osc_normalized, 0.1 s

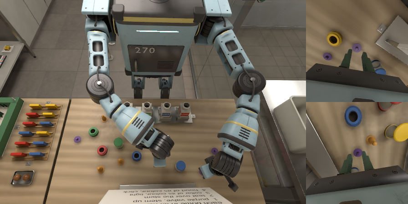R 536 8 68, -1 -1 -100, -100 1 1, 30. L 600 234 63, 0 1 -100, 33 -94 -1, 30. Base. Camera 678 -50 863, -48 5 -88, 2 100 4

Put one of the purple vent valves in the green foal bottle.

[-0.002, 0.011, -0.024, 0.000, 0.000, 0.000, 0.46, -0.002, 0.002, -0.005, 0.000, 0.000, 0.000, 0.45, 0.000, 0.000, 0.000]
